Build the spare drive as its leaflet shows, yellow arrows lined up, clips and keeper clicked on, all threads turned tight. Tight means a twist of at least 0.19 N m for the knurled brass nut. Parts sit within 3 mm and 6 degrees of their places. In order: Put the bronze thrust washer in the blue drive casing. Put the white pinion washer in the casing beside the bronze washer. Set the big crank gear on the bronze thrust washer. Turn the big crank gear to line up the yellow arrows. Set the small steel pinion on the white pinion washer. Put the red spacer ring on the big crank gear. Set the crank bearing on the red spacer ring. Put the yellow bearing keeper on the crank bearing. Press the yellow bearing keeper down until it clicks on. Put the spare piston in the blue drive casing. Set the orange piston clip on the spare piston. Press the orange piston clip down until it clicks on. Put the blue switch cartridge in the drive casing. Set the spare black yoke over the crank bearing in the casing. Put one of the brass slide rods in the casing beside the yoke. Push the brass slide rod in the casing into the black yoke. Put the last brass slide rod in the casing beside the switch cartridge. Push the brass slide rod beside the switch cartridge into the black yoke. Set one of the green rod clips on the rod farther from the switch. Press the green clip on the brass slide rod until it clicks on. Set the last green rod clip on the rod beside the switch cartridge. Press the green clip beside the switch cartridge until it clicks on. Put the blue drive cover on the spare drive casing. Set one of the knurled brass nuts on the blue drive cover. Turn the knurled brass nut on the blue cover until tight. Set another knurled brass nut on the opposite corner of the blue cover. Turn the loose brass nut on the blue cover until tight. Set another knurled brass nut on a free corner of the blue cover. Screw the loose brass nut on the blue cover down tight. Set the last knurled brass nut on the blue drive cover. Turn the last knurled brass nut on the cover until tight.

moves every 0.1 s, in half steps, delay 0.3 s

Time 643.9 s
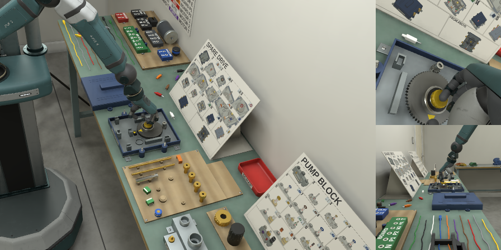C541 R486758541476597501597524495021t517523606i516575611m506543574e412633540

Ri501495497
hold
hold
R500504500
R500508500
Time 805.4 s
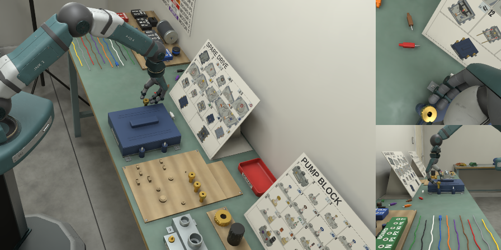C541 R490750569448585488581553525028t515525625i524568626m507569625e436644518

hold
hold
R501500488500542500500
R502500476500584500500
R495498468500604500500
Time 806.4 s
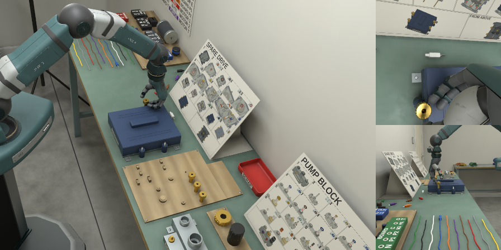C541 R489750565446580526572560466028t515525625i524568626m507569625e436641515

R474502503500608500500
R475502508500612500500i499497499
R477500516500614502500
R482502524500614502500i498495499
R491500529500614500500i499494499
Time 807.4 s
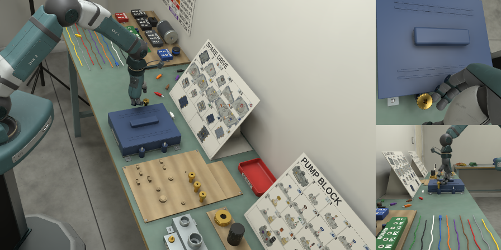C541 R485750572529580553462560430030t515525625i524571625m507569625e427636518

R502500502
R494498503
R488496501500488500500
R491496487500450500500
R497498470500410500500i501501500
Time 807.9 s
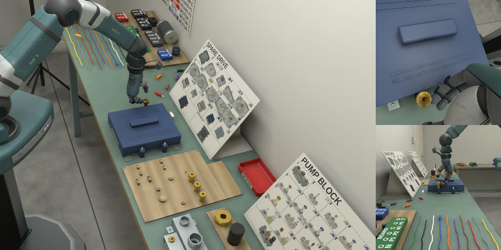C541 R485750573535580549454560435029t515525625i523568625m507569625e427637519

R510498463500388500500i501504501
R519500466500384500500
R528502475500384500500
R533500487500384500500i500501500
R534498497500386500500
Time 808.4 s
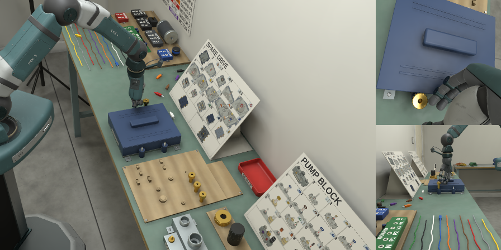C541 R483750569504580560494560420027t515525625i524565625m507569625e427634515

R533500507500386500500
R528500517500386500500
R520500522502384500500
R511500527502384500500
R503500528502384500500
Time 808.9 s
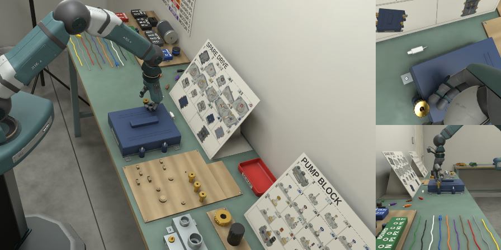C541 R489750565450580534565560454028t515525625i524568625m507569625e435640514

R495500527500386500500
R486498525500384500500
R482500520502386500500
R477500516502386500500
R475500508500384500500
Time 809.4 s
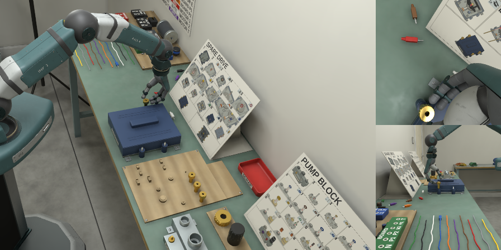C541 R491750569445580474572561533028t515525625i524568625m507569625e439650520

R470498501500384500500
R471498491500386500500
R474498484500386500500
R480500476500386500500
R485500469500386500500
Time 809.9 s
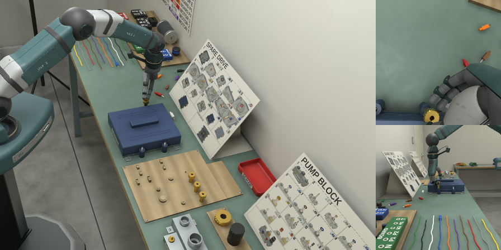C541 R487750571494580440507560579028t515525625i524568625m507569625e434650525

R497500466500386500500
R507500465498384500500
R517500468498384500500
R526498473498386500500
R534500483500386500500
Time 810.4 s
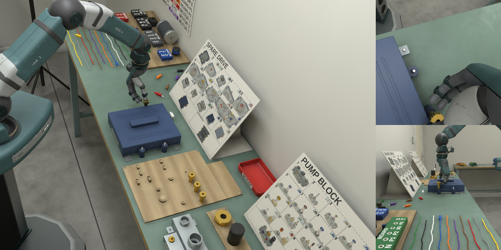C541 R485750566549580465436560547028t515525625i524568625m507569625e428640522

R535500493500392500500
R525504508500428500500
R508504517500478500500
R489504515500540500500
R477502508500588500500
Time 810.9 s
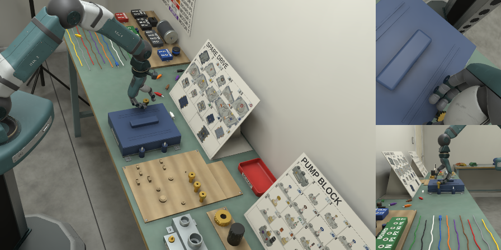C541 R492750563554580527429560464028t515525625i524568625m507569625e430637517

R473500511500612500500m499499500
R478500518500618500500m498499500
R486500523500618500500
R495500527500618498500m498498500
R503502526500618498500
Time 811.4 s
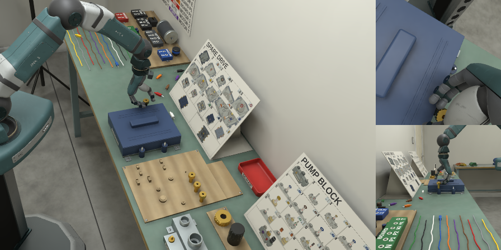C541 R490750564560580501420560499028t515525625i524568625m508569625e429638519

R508502521500620498500m499496499
R513500515502620498500
R519500508502618498500m500495499
R520500502500618500500
R518500496500620500500m500494499
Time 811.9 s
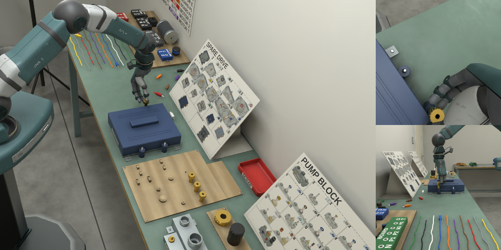C541 R486751568530580448459560568029t515525625i524568625m506571626e431645524

R513502491500620500500m499493499
R511500485500618500500
R507500485500616500500m500492498
R504502483500618500500i499499500
R502502482500618500500
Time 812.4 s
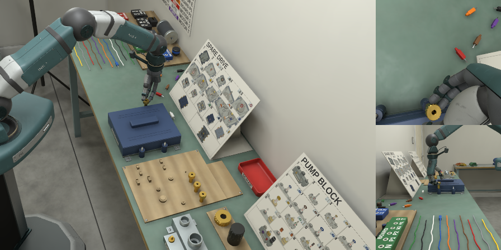C541 R488750569465580451546560565030t515525625i524569625m506571626e437650522

R498500480500618500500m500493498
R492500481500618502500i499498500
R488498481500618502500i499497500
R482498484500618502500
R477498490500618502500i499495499m500496498
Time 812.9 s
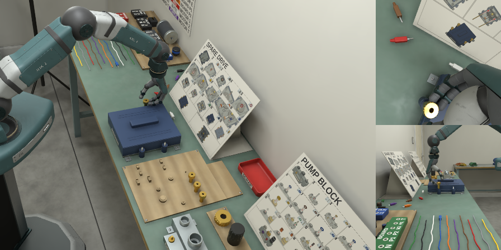C541 R489751568440580499580560502029t515525625i524570626m506568626e437645518

R474500499498618502500m500503501
R475500506500618502500i498494499m500505502
R475500514500618500500i498493498m500505501
R480500522500618500500i499492498
R489500529500618500500i499491498
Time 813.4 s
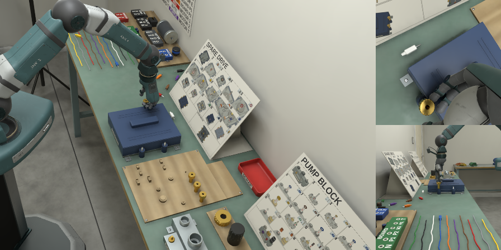C541 R486750567474580555534560428028t515525625i524572626m506565625e431636515

R499500530500610500500
R502500522500570500500i500491499
R503500510500528500500
hold
hold
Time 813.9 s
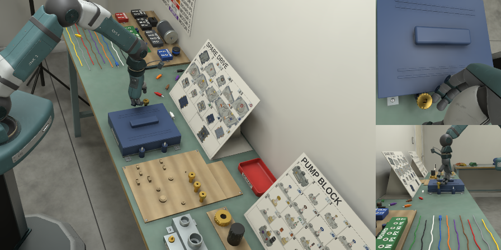C541 R485751573532580551458560432029t515525625i523570625m506568625e427637519

R496496502
R488494499502490500500
R490496485502452500500
R497498470500410500500i500501500
R508500463500388500500i501505501
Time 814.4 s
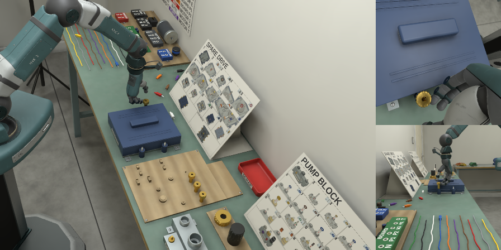C541 R484750573534580549455560434027t515525625i523565625m506568625e426636519

R519500468500386500500i501505501
R528500475500386500500i500504500
R533500485500384500500i500502500
R534500497500384500500
R533500509500384500500
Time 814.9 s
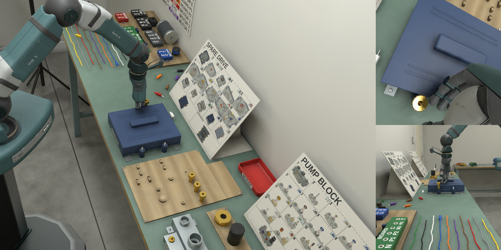C541 R483750567492580560510560421027t515525625i524566625m506568625e428634514

R528500517500384500500
R520500522500386500500
R510500525500386500500
R503498528502386500500
R495498527502384500500
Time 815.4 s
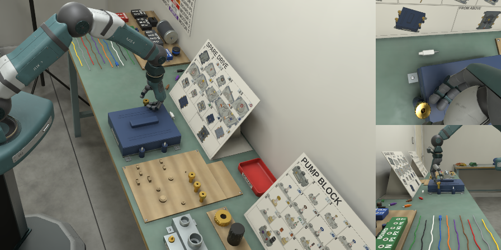C541 R490750566444580523574560469028t515525625i524568625m506568625e436642515

R486500525502384500500
R480500520500384500500
R477500516500386500500
R475500508500386500500
R472500501500386500500
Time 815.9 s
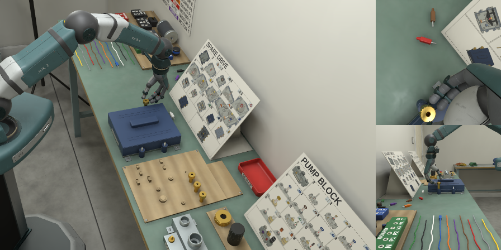C541 R490750570452580464564560548028t515525625i524568625m506568625e438651522

R471498491500386500500
R474498484500386500500
R480500476500386500500
R485500471500386500500
R495498466500386500500
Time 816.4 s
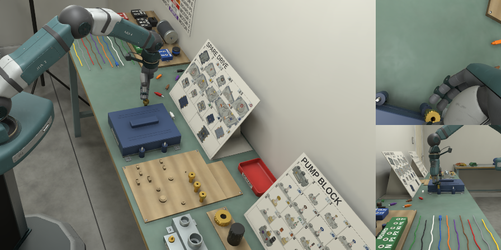C541 R485750570513580441483560578028t515525625i524568625m506568625e431646525

R506498463498384500500
R519500466498384500500
R528500473500384500500
R533500485500386500500
R536500495500392500500
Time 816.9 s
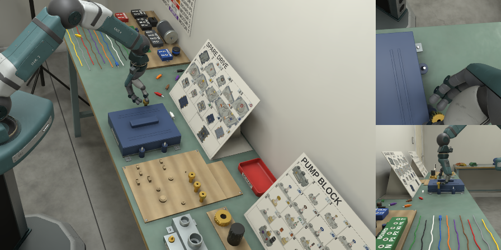C541 R486750564558580482424560525028t515525625i524568625m506568625e428638519

R525504506500430500500
R508506515500478500500
R487502515500540500500
R477500510500588500500
R473500515500612500500
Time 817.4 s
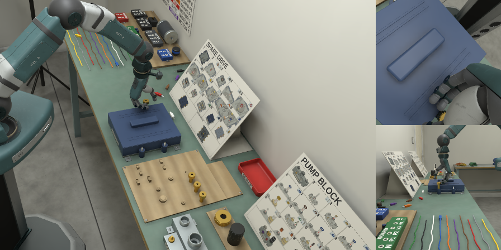C541 R493751563553580529430560462028t515525625i524568625m506568625e430637517

R476500520500618500500
R485500528500618500500
R495500527500618498500m498498500
R502502524502618498500
R508502521502618498500m499496500
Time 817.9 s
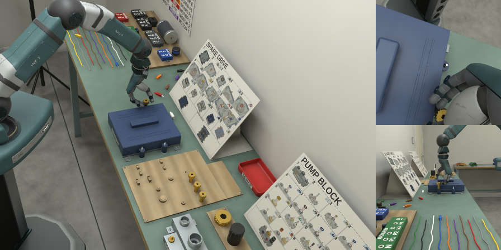C541 R488751564559580488422560516029t515525625i524568625m507570625e429640520

R513500515500618500500
R517500508500618500500m499495499
R520500502500618500500
R520500496500618498500m500494499
R513502489500618500500m500493499
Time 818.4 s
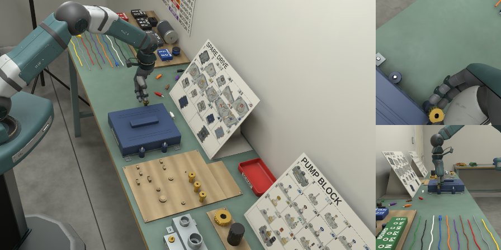C541 R486751569519580443474560575030t515525625i524568625m506571626e432647525

R509502485500618500500m500493498
R507500485500618500500m500493498
R504500483500618500500m500493498
R502500482500618500500i499498500m501493498
R498500482500618500500i499497500
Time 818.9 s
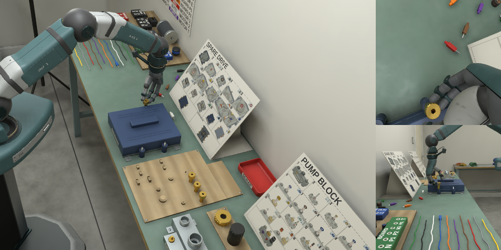C541 R489751569456580459558560555030t515525625i524570625m506570626e437649521

R494500480500618500500
R488500481500618502500
R482498484498618502500i499496499m499494497
R477498488498618502500
R474500499500618500500i498495499m500501500
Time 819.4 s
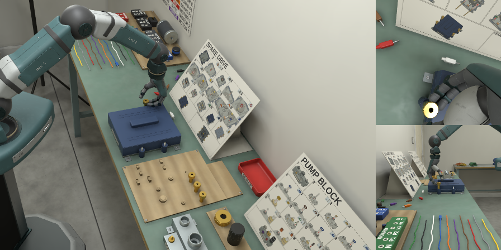C541 R489751568443580518577560477029t515525625i524570626m507568626e436642516

R473500507500618500500i498494499m500505502
R475500514500616502500i499493499
R480502522500616502500i499492499m500503501
R491502529500618500500
R499500530500610500500i499492498
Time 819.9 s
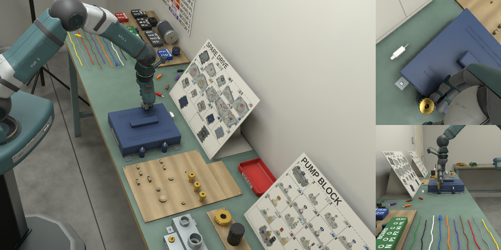C541 R486751568481580557526560425028t515525625i524572626m506565624e431636515

R502500522500570500500i500492498
R503500512500528500500i500492498
Ri500493499
hold
Ri501494499
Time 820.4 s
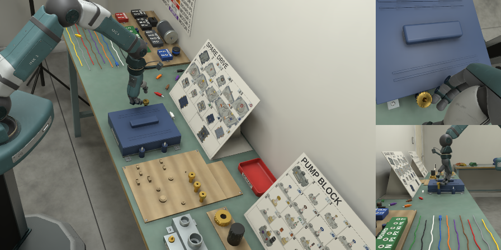C541 R485751573533580550456560433028t515525625i523569625m506568625e427637519

R496496502
R488494499502490500500i501495499
R490496485502452500500
R497498468500412500500
R508500463500390500500i500504501
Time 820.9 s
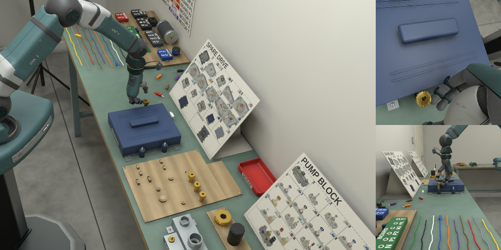C541 R484751573534580549454560434028t515525625i524567625m506568625e427637520

R519500468500384500500i500505501
R528500477500384500500i500505501
R533500487500384500500
R534500497500384500500
R531500507500386500500
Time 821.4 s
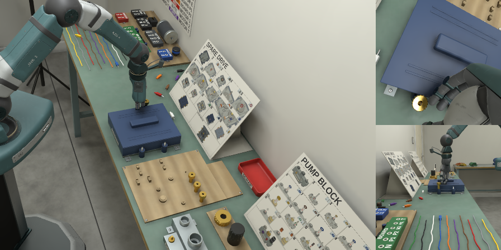C541 R483750567492580560511560421027t515525625i524566625m506568625e429634514

R528500515500386500500
R520500522500384500500
R511500527500384500500
R503498528502386500500
R495498527502386500500
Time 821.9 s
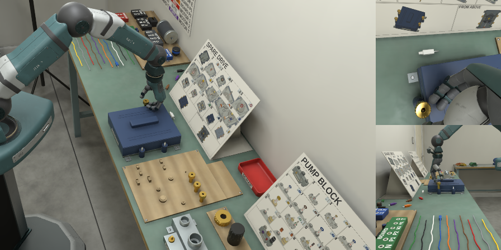C541 R490751566442580517576560476028t515525625i524568626m506568625e438645516

R486500523502384500500
R482500520500384500500
R477500516500384500500
R475500508500386500500
R472500501500386500500
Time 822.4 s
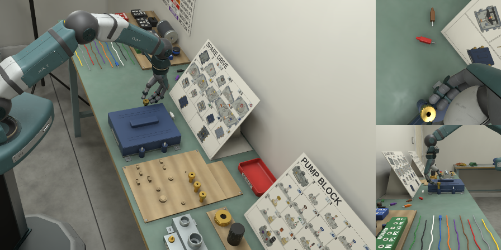C541 R490750570456580459559560554028t515525625i524568626m506568625e438652523

R471498493500386500500
R472498485500384500500
R480500476500384500500
R487500469500384500500
R497500466500386500500
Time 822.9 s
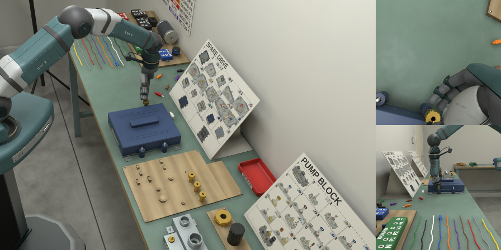C541 R485750571513580441483560578028t515525625i524568626m506568625e432646525

R507498465498386500500
R517498468498386500500
R526500473500386500500
R532500483500384500500
R535500493500392500500
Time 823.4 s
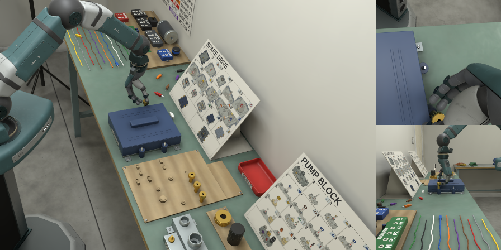C541 R485750565555580476427560533028t515525625i524568626m506568625e428639521

R525502506500430500500
R508504517500478500500
R488502517500540500500
R475502512500588500500
R472502519500612500500
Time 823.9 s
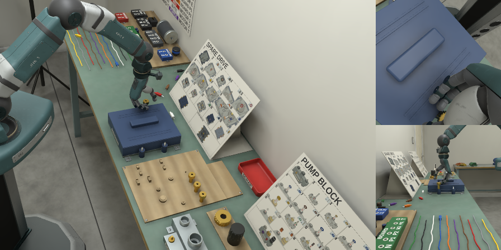C541 R493751563553580529430560462028t515525625i524568626m506568625e430637517

R476500526500618500500
R489500533500620498500
R505502534502620498500
R514504525502618498500m497497500
R515502513500618498500m498496500
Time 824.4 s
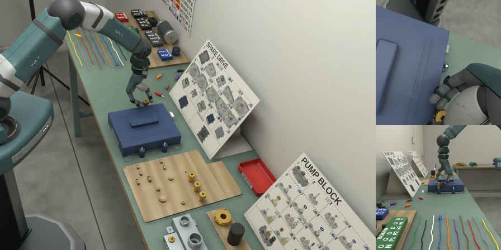C541 R488751564558580487421560516029t515525625i524568626m508569625e429640521

R516500502500620500500m499495499
R518502498500620498500m500494499
R514502495500618498500
R509502491500618500500m500493499
R507502491500620500500i499498499m500493498
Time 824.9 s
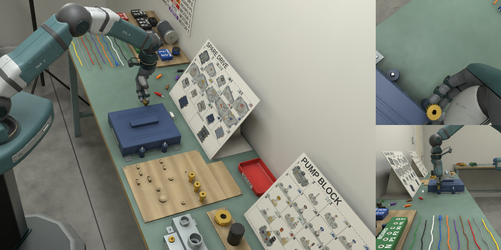C541 R488751569518580442475560576030t515525625i524569626m505572626e433648525

R505502489500620500500m500492498
R501500488500618500500i499497500
R499500490500618500500i499497500m500493498
R497500490500618500500
R495500488500620502500i499496499m501492497
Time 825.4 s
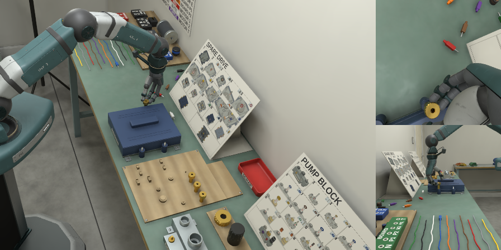C541 R489751569460580455554560559030t515525625i524570625m506570626e437650522

R493500489498620502500
R491500491498618502500m501491497
R491500493500618500500
R489500495500618500500
R488500499500618500500m499490497
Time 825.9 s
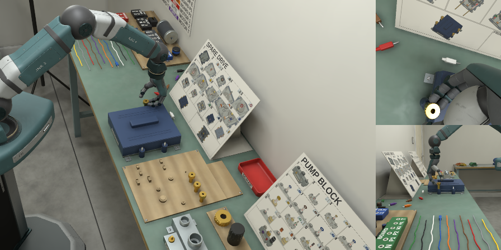C541 R489751569443580519576560475030t515525625i524569625m507570626e436643517

R488498501500618502500
R488498503500618502500i499498500
R488500505500618500500m500489497
R489500507500618500500i499498500
R491500511500612500500m499488496
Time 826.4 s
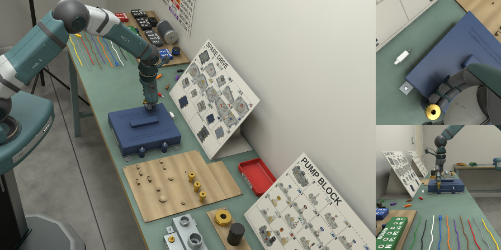C541 R489751569482580558524560424029t515525625i524568625m507570626e432638515

R495500513500572500500
R499498510500530500500i499499500
hold
Rm499488497
R501496508m499488497
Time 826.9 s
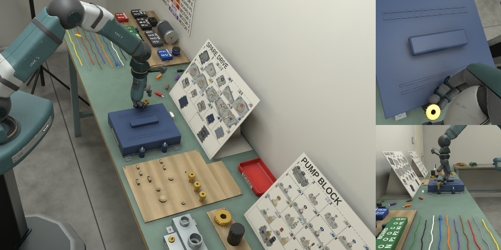C541 R489751568535580549454560435029t515525625i524567625m507570625e429637518

R494494497i500499499m499487496
R485490487
R485490487m499488495
R491488491500496500500i500501500
R507496491500456500500m500502501
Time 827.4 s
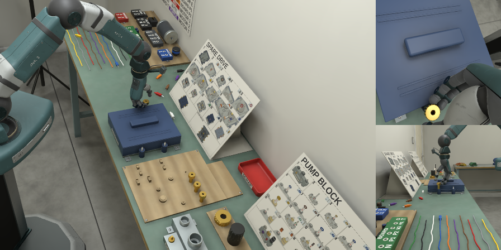C541 R489751568536580548452560436028t515525625i523567625m507569626e429637517

R519502492500412500500m500509503
R521500492500388500500m501510504
R522498496500384500500i501501501
R520500504500384500500m500503501
R519502510500382500500
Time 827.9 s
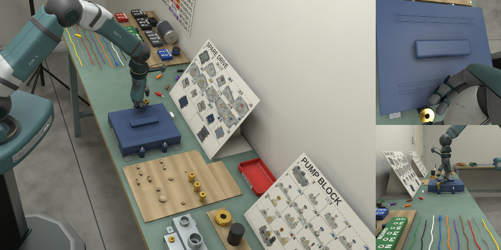C541 R488750566520580557474560425024t515525625i523568625m506561623e429635515

R517500512500382500500
R515500515500382500500
R512500517500384500500
R506500520500384500500
R502498522502384500500
